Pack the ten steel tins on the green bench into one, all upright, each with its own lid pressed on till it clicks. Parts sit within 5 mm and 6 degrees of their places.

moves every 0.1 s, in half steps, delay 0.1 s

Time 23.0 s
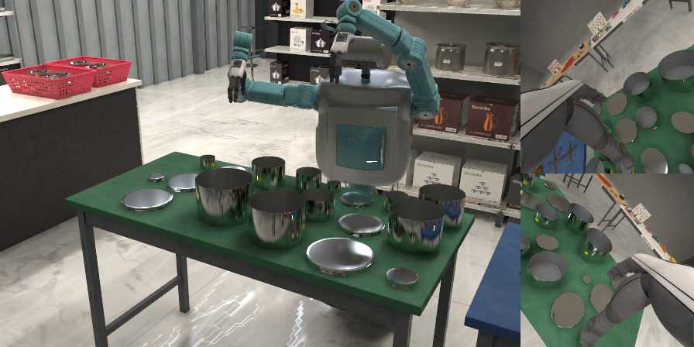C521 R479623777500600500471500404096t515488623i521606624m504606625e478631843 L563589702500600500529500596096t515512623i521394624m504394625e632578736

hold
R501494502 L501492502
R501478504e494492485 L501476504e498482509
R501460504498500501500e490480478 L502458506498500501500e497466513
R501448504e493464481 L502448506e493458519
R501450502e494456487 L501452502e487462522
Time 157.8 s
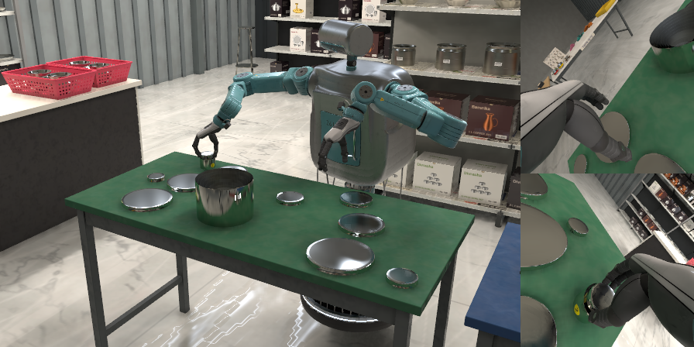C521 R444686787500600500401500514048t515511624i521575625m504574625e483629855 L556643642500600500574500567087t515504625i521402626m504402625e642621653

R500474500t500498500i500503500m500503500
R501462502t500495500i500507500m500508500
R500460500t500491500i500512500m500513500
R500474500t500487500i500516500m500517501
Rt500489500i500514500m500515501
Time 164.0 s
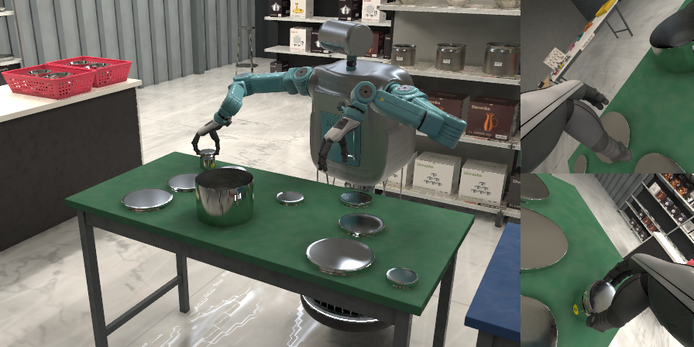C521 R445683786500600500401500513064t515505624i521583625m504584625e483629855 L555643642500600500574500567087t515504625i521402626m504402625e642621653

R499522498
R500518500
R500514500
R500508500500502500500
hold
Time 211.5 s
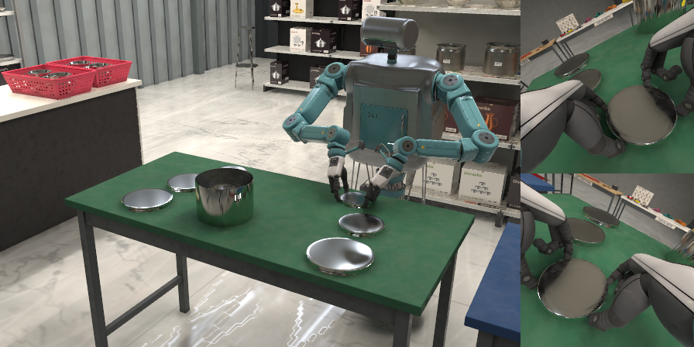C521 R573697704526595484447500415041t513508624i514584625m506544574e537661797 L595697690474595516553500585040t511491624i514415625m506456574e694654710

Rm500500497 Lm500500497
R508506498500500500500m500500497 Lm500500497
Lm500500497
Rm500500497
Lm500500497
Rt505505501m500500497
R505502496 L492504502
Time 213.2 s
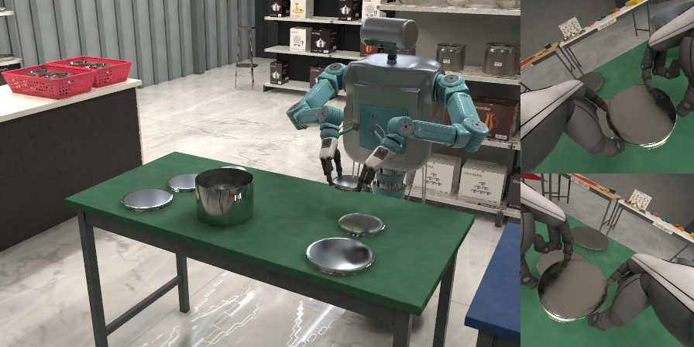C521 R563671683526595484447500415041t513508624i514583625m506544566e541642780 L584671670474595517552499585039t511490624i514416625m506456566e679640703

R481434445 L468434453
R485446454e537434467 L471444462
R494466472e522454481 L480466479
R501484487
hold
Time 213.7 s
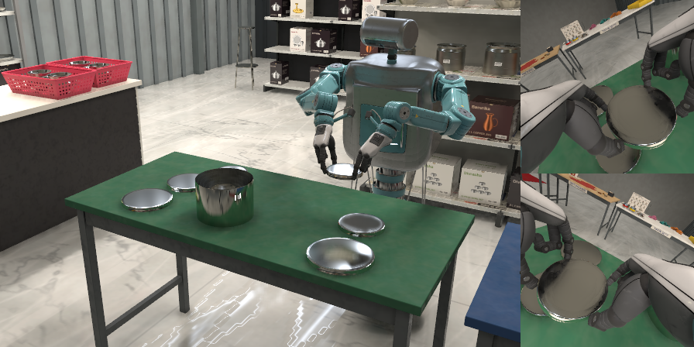C521 R556657672526595484447500415041t513508624i514583625m506544566e549627771 L578657658474595517553499585039t511490624i514416625m506456566e667630703

hold
B501500499
B507498493
R508498498 B519494483
B532490471
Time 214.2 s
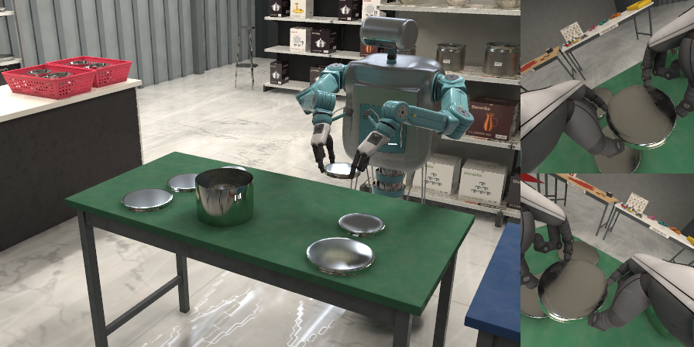C521 R555656671525595484446500416041t513508624i514583625m506544566e548626771 L576656658474595516553500585039t511490624i514416625m506456566e665630702

B543486460
B551483452
B556481447
B558481445
B556481446
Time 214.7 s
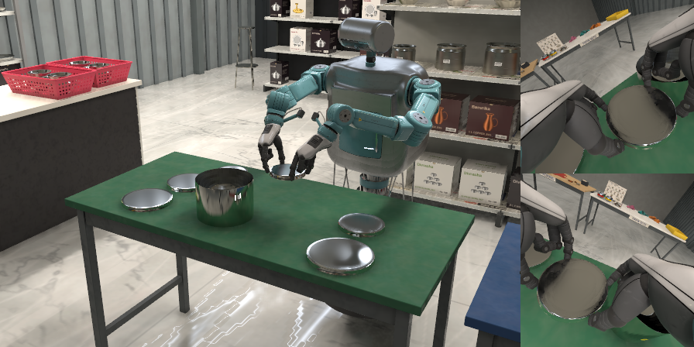C521 R506657672522595480432500427041t513508624i514583625m506544566e521626772 L525657655478595521567500574039t511490624i514416625m506456566e626630685

B551483451
Rt506505500m500501499 B543486459
B533489469
B521493480
B508498492
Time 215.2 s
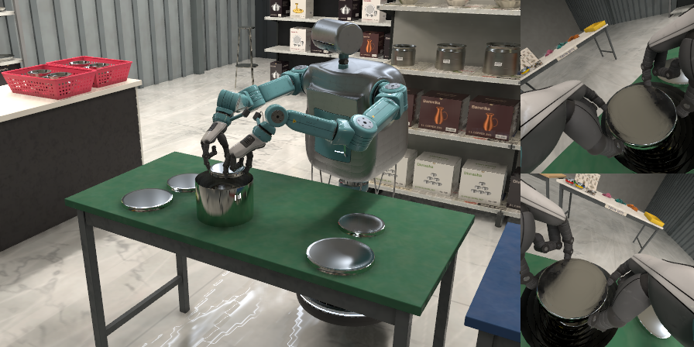C521 R462657681519595476421500438041t513507624i514583625m506545565e491626777 L479657661482595524578499562039t511490624i514416625m506456566e580629673

hold
hold
hold
hold
L496498507
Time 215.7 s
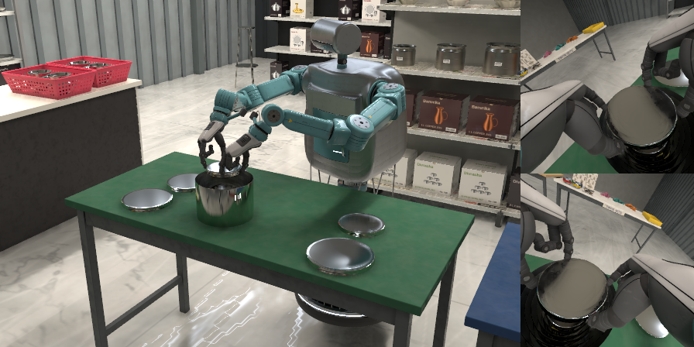C521 R462657681518595476421500439041t513507624i514583625m506545565e489626778 L478657661481595524578500562039t511490624i514416625m506456566e576629673

hold
hold
hold
R505514496 L496516509
R508532498 L496532509
R508540498 L496540509
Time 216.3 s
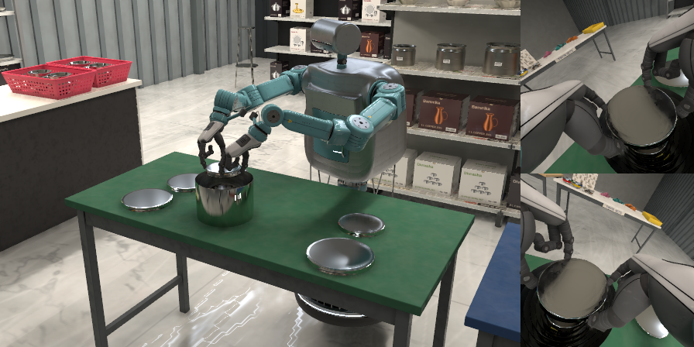C521 R462658681518595476421500439041t513507624i514583625m506545565e489627778 L477658661481595524579500562039t511490624i514416625m506456566e576630673

R506536498 L496536509
R507520496 L496522509
R507506496
hold
hold
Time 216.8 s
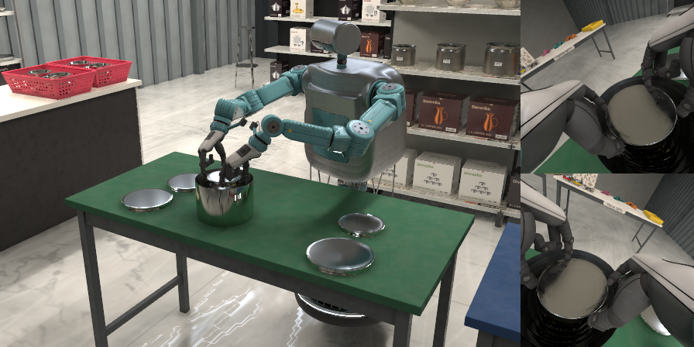C521 R462665682518595476421500439041t514507624i514583625m506545565e489632779 L478666662482595524579500562039t511490624i514416625m506456566e577634673

R507506496 L498506509
R509516495 L498514509
R507518496 L498518509
R507516496 L496516509
L496510507
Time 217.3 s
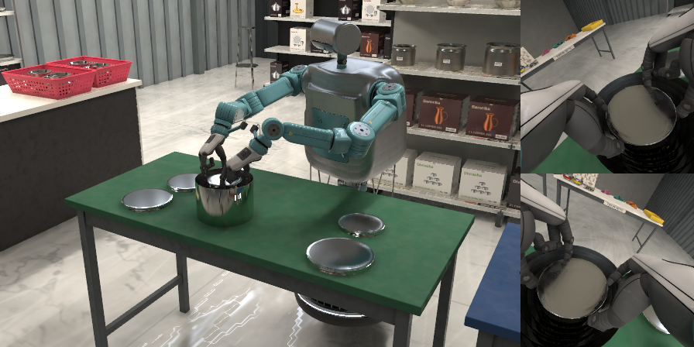C521 R462669682518595476421500439041t514507624i514583625m506545565e489633779 L478669662481595524579500562039t511490624i514415625m506456566e578636673

hold
R505504495
hold
Rt503504500i501497500 Li501505500m500499499
R505502495t501501500i500499500 L498504507t504498501i501502500m500500501
Rt500499500i500501500 L497502505t504505501i500495500m500500505
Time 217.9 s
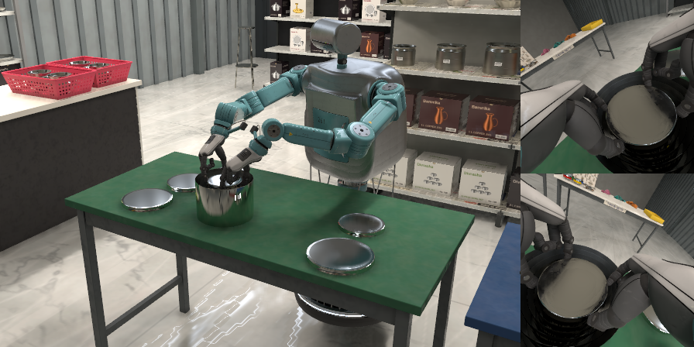C521 R462669682519595476421500439041t514508624i514583625m506545565e489634779 L478669662482595524579499562039t511490624i514415625m506456566e578636673

R503500497t500499500i500501500 Lt504510501i501491500m500500506
R502496499t501498500i501502500 L499498504t504511500i501491500m500500506
R501482502t501497500i500502500 L501484502t505509500m500500504
R497470503t501494500i500507500m500499503 L503470495t502503500i500498500
R497476503t501492500i501509500m500499505 L503476497
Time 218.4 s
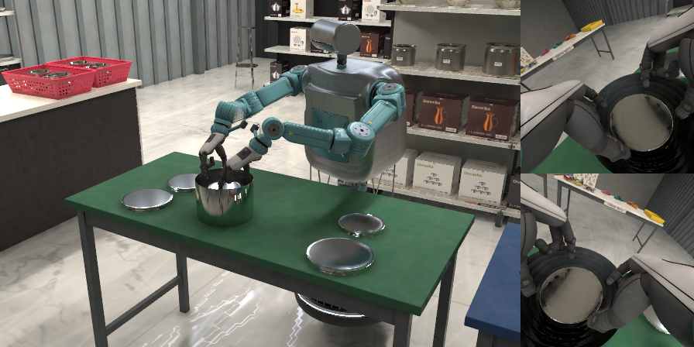C521 R462667682519595476421500438045t514505624i514586625m506545565e489633780 L478667662481595524579500562056t515502624i515405625m506456574e578636673

Rt501495500m500500506 L501490498t500499500
Rm500500505 Li500501500
Rm500500504
Rt500504500i500496500 Lt500498500i500503500
R501504498t500510500i500490500 L499506502t500492500i500508500
R505510495t500504501i500496501 L497512505t500488500i500511500
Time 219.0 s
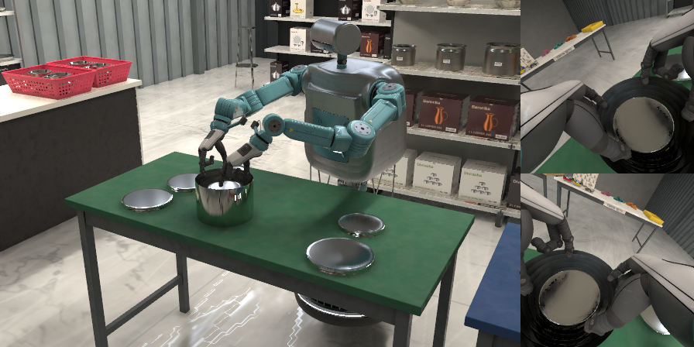C521 R462665683519595476421500438053t515500624i515593625m506544574e489632780 L478665662481595524579500562054t516501624i515407625m506456574e578634673

R507514494t501512500i501488500m500500499 L497514505t500496500i500504500
R505514495t500504500i500495500m500500501 L497514503t500487500i501512500m500500498
R505514495t500502500i500497500 L497514503t500498500i500503500m500500501
R504514493t500503500i500497500m500500501 L497514505t500495500i500506500m500501500
R504514493t500501500i500501500 L497514505t499502500i499497500m500500501
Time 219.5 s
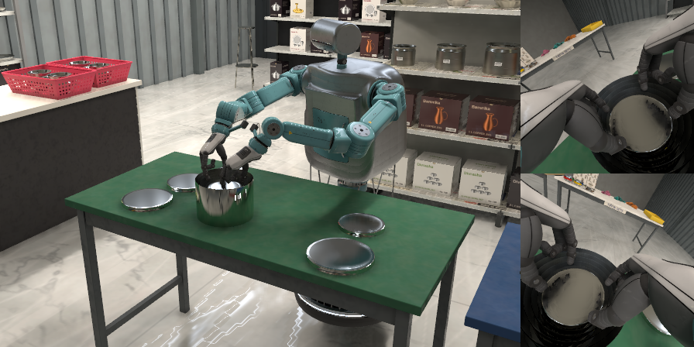C521 R463668681519595476421500438037t515510625i515582626m506544574e490633779 L477668663481595525579500562033t516487625i516421626m506456573e577636673

R504512493e501496498 L495514504
R507512494e499492498 L495512504t500501500
R505514495e501494498 L497514505
R503522497 L499522504
R502530499e499504502 L501530502
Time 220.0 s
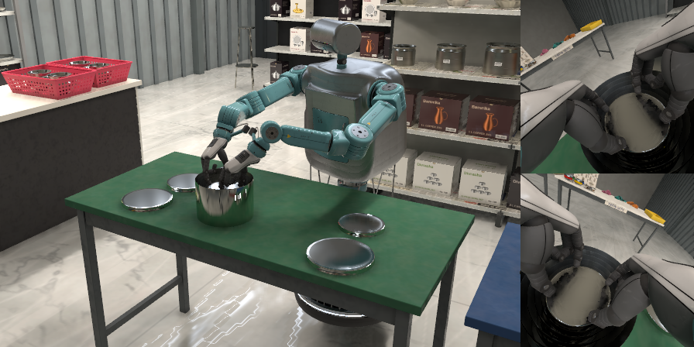C521 R464671679519595476421500438036t515512625i515582626m506544575e491632778 L476671664481595524579500562036t515488625i515418626m506456574e577637674

R502530499e497504503 L501532502500500500500
Lt500501500
Rt500498500i500499500
R499526498 L498526501
R499512496 L498512501
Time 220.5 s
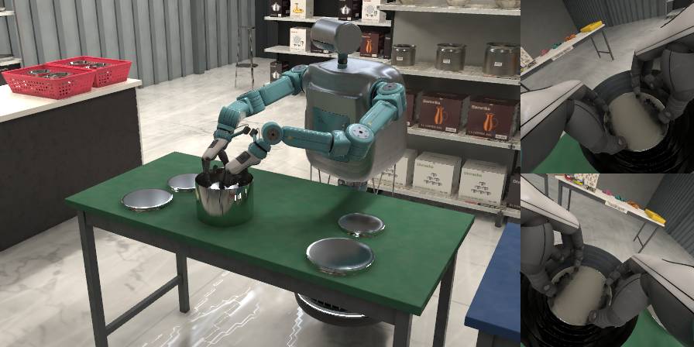C521 R465672680519595475421500438036t515512624i515583625m506544575e490631778 L477672664480595525579501561035t515488624i515418625m506456574e577638675

R498494499 L498494499
R493472506500500500500t500498501 L504474491t499502500
R487456514 L510456485
R491464513t500501500 L511464489e509478489
Lt500499500
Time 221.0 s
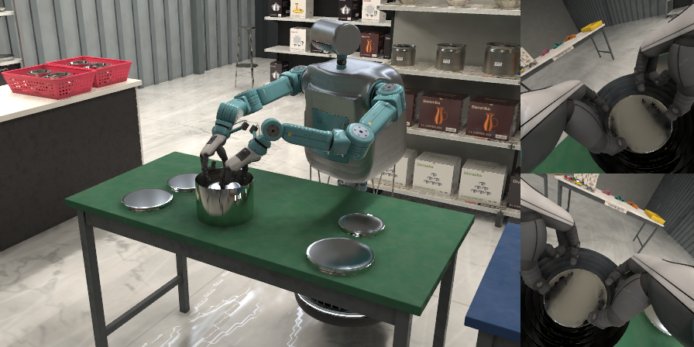C521 R463667681519595476421500438038t515510625i515582625m506544575e488629779 L477667662481595524579500562037t515489624i515418626m506456574e578636673

hold
hold
R499472519t500497500i500503500 L500472516t500503500i500497500
R499448540t500491500i500509500 L502448537t500509500i500491500
R496450569t500486500i500514500 L501448564t500514500i500486500
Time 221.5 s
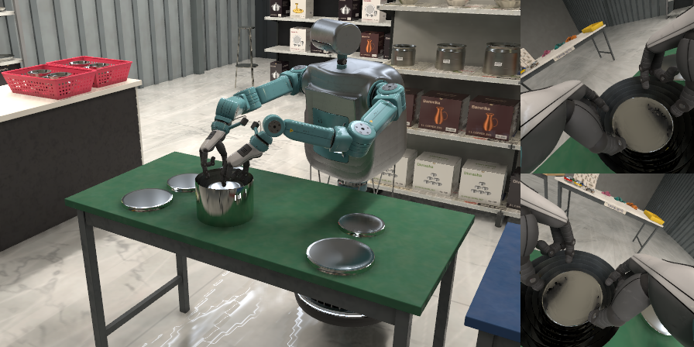C521 R463663682519595476421500438037t515511624i515583625m506544575e487628781 L478664663481595524579500562037t515489624i515417626m506456574e578634672

R498470590t500486500i500513500e445504586 L501470585499500498500t500513500i500487500
R497488602502500499500 L500488598
R498500606 L501498599
R498508606 L503508599499500498500
R496512605 L503512599
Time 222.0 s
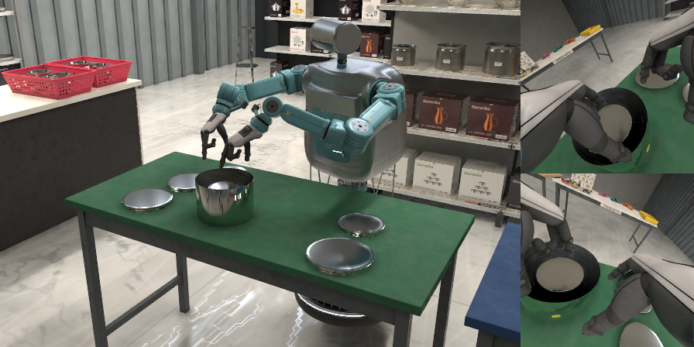C521 R462656706518595476421499439061t515495624i515599626m506544575e474630803 L479656685481595524579501562061t515505624i515401626m506456574e576633674

R496514605502500499500 L503514599499502498500e474508520
R496514607 L503512599e471506523
R498514606504500499500 L502512597e467506530
R498514604 L501512599499500498500
R498516604 L503512599
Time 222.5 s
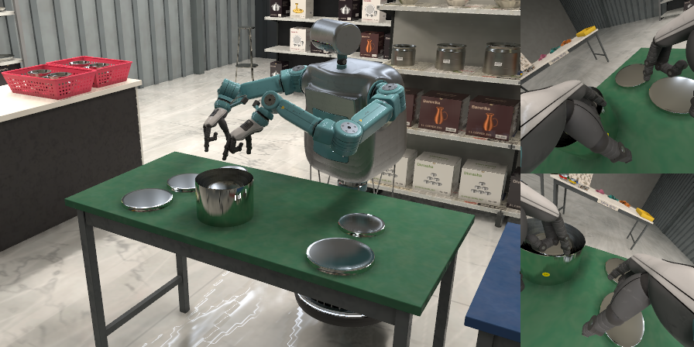C521 R461659734518596476421500439062t515495624i515599626m506544575e470634831 L479659711482596523579500561061t515505624i515401626m506456574e569636680

R498518604e516488610 L502516597
R497522602502500499500 L501522595
R497530601502500501500 L501530595
R497544592 L502544589498500499500
R496558584 L501558579e477518546
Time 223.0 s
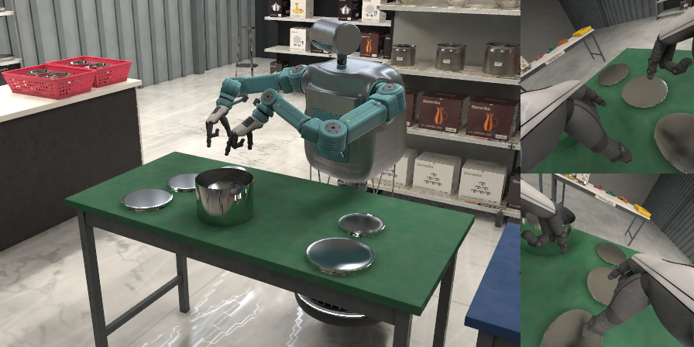C521 R461664761517596477421500439062t515495624i515599626m506544575e475632859 L480664736482596523579500562061t515505624i515401626m506456574e559639692

R498574569 L501574564e485506529
R500584552 L501586548e488496518
R500586531 L500586529e496508514
R498576515 L500574515e503524512
R500546506 L502544506
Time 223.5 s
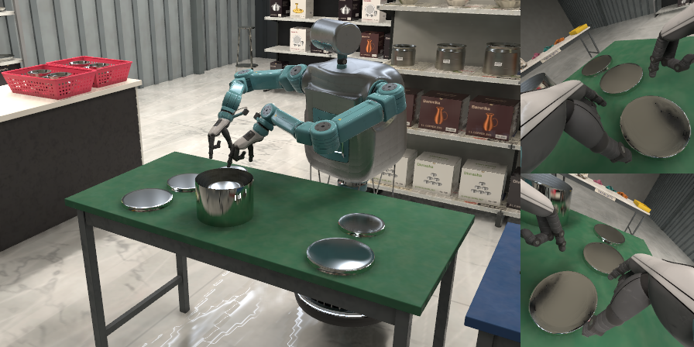C521 R461684777517596478421500439062t515495624i515599626m506544575e484629875 L480684752483596521579501562061t515505624i515401626m506456574e555642700

hold
hold
L500500500
hold
hold
R499514498t500505500i500495500 L500514500t500494500i500505500
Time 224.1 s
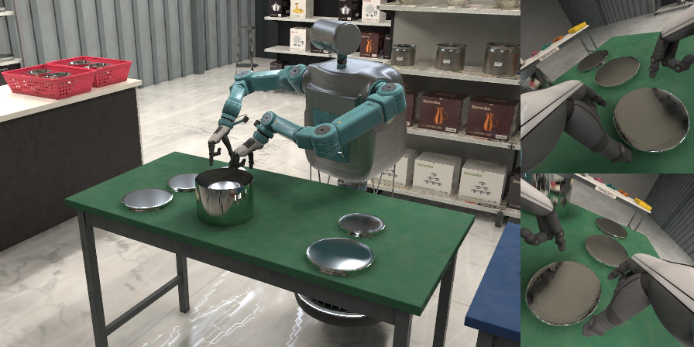C521 R461689778517596478421500439062t515495624i515599626m506544575e484631875 L480689753483596521579500562061t515505624i515401626m506456574e556645701

R499530496502500501500t500511500i500489500 L499530498502502499500t500489500i500510500
R501540498t500511500i500489500 L499540498t500489500i500510500
R501538498t500511500i500491500 L498538501t500491500i500510500
R505524495t500503500i500498500m500500499 L496524507t500497500i500502500m500500499
R508508492t500505500i500495500m500500497 L493508510m500500501
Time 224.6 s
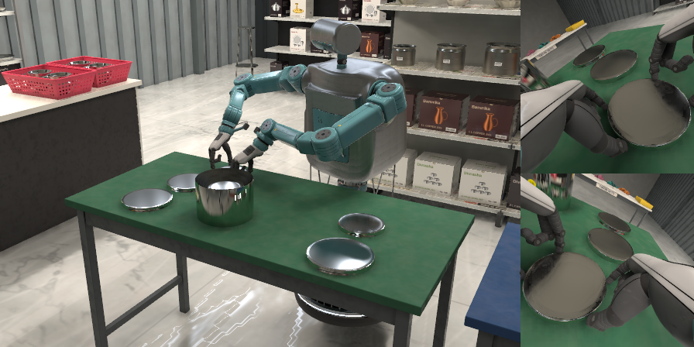C521 R461697777517596479421500439043t514507625i515586626m506544575e484634873 L480697753483596522579500561043t514493624i515414626m506456574e557648702

Rt501505500 Lt502501500
R505506495i501495500m500500497 L496506507t503496500i501504500m500500499
Rt503505500m500500497 Lt504494500i502506500m500500497
Rm500500497
R503506495498498499500m500500497 L500506506500500500500i502506500m500500497
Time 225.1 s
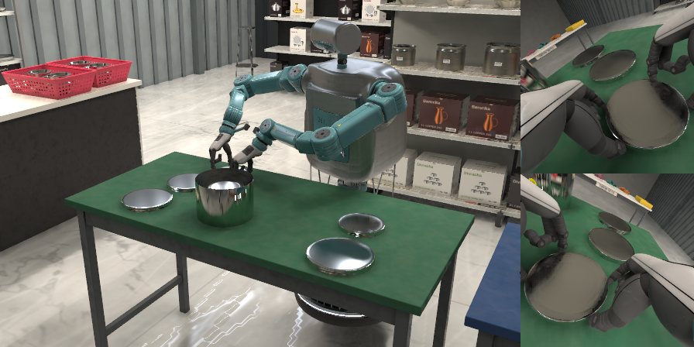C521 R461697777516596479421500439042t512507624i514585625m506544570e484635873 L479697753484596522579499561043t512493624i514414625m506456573e556649703

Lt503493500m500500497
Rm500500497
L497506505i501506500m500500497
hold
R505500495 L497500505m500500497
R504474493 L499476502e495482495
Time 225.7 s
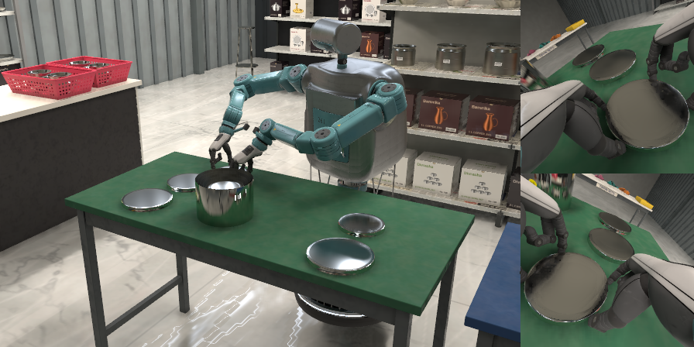C521 R461697777517596479421500439042t513507624i514584625m506544566e484635873 L479697753484596522579499561043t512493624i514414625m506456568e556649703

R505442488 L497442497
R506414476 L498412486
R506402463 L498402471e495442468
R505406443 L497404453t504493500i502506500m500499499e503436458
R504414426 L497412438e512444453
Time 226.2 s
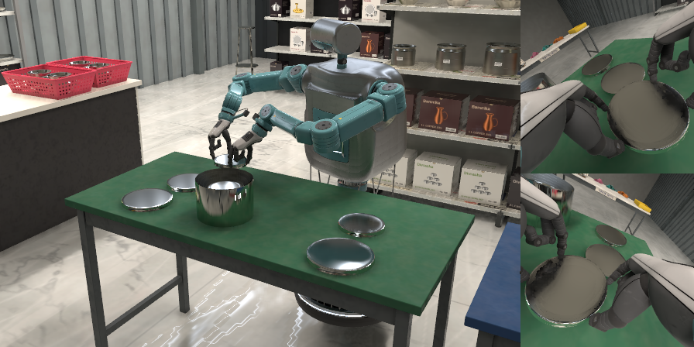C521 R461679772517596479421500439040t512508624i514584625m506544566e482632871 L479679748484596522579500561038t512490624i514416625m506456566e555640699

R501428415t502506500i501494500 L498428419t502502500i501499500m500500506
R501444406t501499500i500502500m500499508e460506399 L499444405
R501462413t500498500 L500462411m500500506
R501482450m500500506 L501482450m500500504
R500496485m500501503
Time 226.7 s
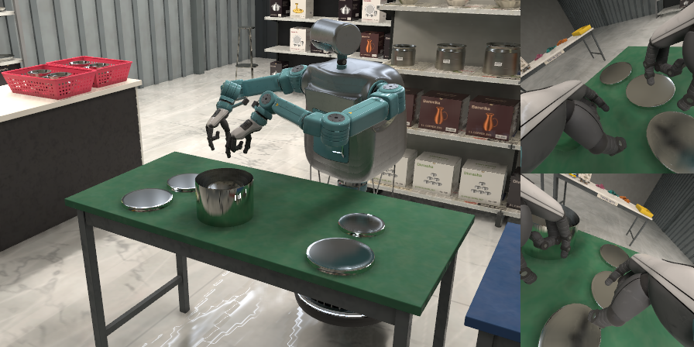C521 R462664750517596479421501438036t515511624i515582626m506543573e472634849 L479664727483596522579499561038t515490624i515417625m506456572e562630685

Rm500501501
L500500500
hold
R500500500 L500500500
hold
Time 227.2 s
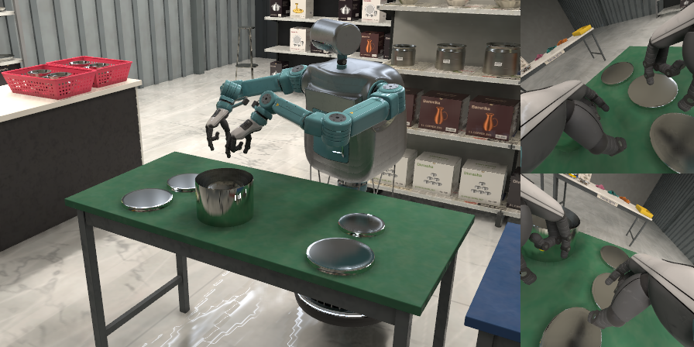C521 R462664749517596479421500438038t515511624i515583626m506544574e471634847 L479664727484596522579499561038t515490624i515417625m506456574e562630684

Rt500498500i500502500 L501502502i500499500
R499518513t500492500i500507500 L501518512t500506500i500493500
R500540529t500487500i500513500 L503540524t500512500i500488500
R498556544t500487500i500513500 L504556536t500514500i500487500
R497564551t500491500 L505564542i500491500
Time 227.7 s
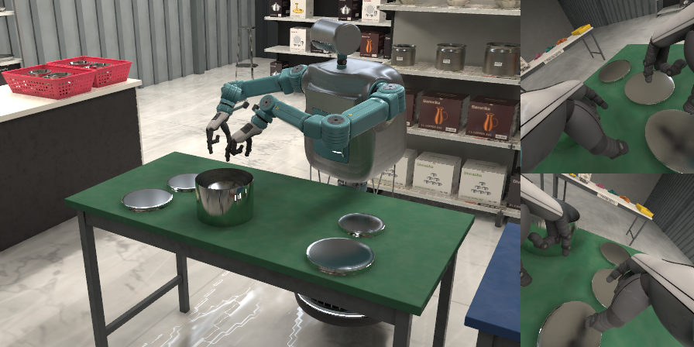C521 R462669753517596479421500438052t515501625i515593626m506544574e473635850 L479669730484596522579499561050t515498624i515408625m506456574e562632686

R500570552 L505568542t500505500
R500570552 L505570542e492534525
R498562546 L506562538
R498550538 L505550532
R498532523 L503532518
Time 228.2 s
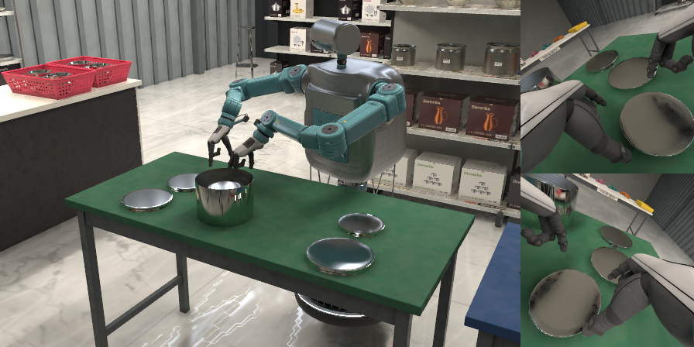C521 R461685765517596478421500438062t515495624i515599626m506544574e479637864 L481685740484596522579499561061t515505624i515401625m506456574e560641692

L500514508
R501502502
hold
Rt500501500i500499500 Lt500497500i500502500
R498512501t500507500i500494500 L499512498499498502500t500491500i500508500
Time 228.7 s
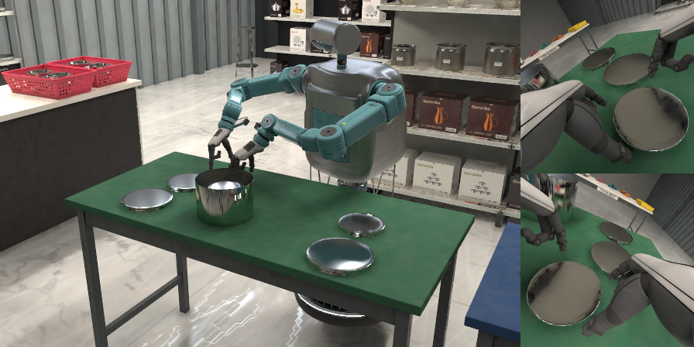C521 R461689768517596479421500438062t515495624i515599626m506544574e480637867 L481689743484596522579499561061t515505624i515401625m506456574e560644694

R498528501t500512500i500489500 L499526498t500487500i500512500
R500538500t500511500i500490500 L500538500t500488500i500512500
R501538498498502501500t500506500i500495500 L499538502t500495500i500503500
R505528495t500503500i500497500m500500499 L497526505i500501500
R507512490t500505500i500496500m500500497 L494510510t500498500i500502500
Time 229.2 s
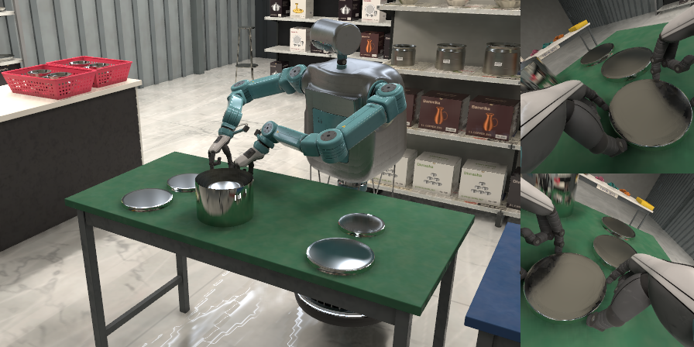C521 R461697768517596478421500439044t515506625i515587626m506544574e481640866 L481697743482596521579501562041t515492624i515414625m506456574e560648695

R508506492i500496500 L494506508t501494500i500507500m500500498
Rt504506500i501496500m500500497 Lt503493500m500500497
Rm500500497 L497506505m500500497
Rm500500497 Lm500500497
Rm500500497 Lm500500497
hold
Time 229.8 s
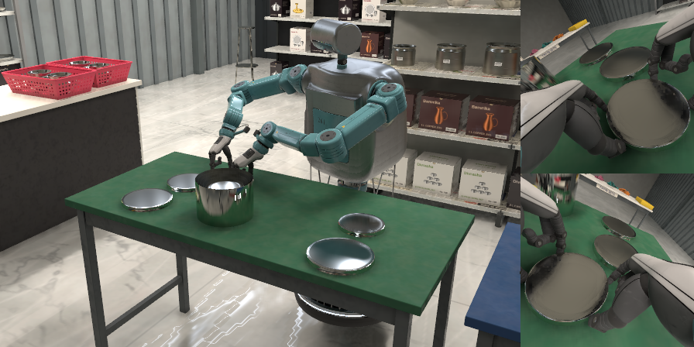C521 R462697767517596478420500439043t512507624i514586626m506544569e481641865 L480697744483596522579500562041t512492624i514416625m506456571e560648696

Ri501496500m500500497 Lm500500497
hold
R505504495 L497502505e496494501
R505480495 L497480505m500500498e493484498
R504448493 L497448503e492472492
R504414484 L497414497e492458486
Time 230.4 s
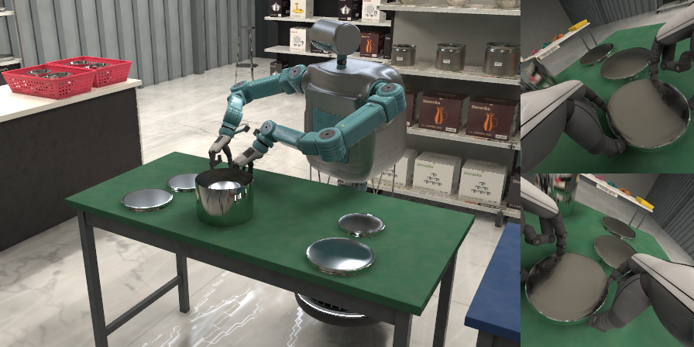C521 R462694767517596479420500439043t513507624i514586625m506544565e481640865 L480694743483596521578500562040t512491624i514415625m506456566e559647696

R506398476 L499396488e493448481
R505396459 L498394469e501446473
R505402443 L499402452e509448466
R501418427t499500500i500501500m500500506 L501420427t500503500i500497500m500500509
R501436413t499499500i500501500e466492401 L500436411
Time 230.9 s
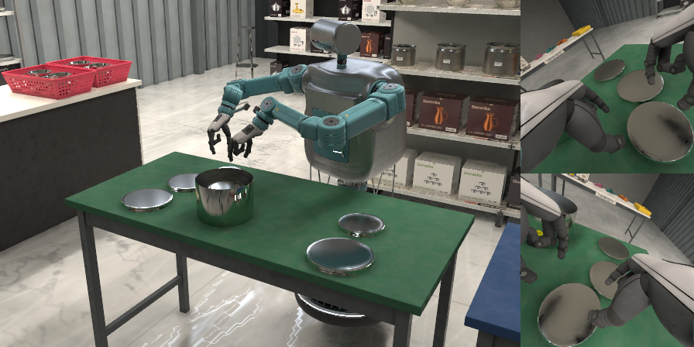C521 R462669758517596478421500439036t516512624i515582626m506544565e476635858 L480669735482596521579501562032t516485624i515420625m506456565e559634690

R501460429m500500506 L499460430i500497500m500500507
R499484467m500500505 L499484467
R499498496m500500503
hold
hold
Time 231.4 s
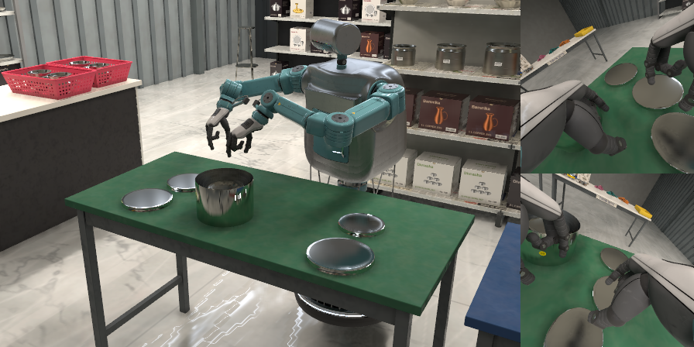C521 R462662746517596478421500439038t515511624i515583625m506544574e471634843 L480662724482596521579501562038t515490624i515417625m506456574e564630683

R498524515t500498500i500502500 L499524513t500501500i500499500
R495548535t500492500i500507500 L500548529t500507500i500493500
R492564548t500487500i500513500 L499564542t500512500i500488500
R494570552t500487500i500513500 L500570544t500514500i500487500
R494574552t500491500 L500574544i500491500
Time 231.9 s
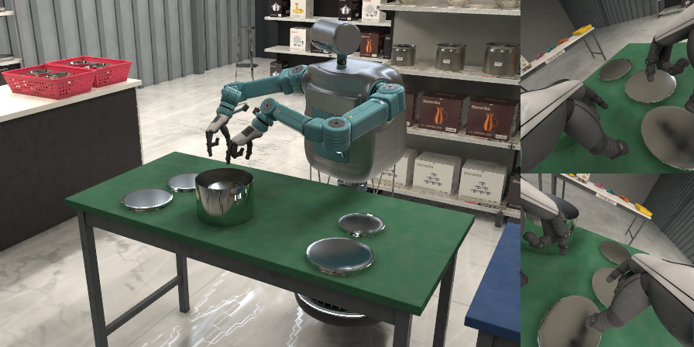C521 R461673753517596478421500439052t515501625i515594626m506544574e473637851 L480672730482596521579501562051t515498624i515407626m506456574e563635685

R494572552 L499572542e489534528
R494562545502498499500 L499564540
R496550537 L500552531
R498530521500500500500 L501530518502502499500
hold
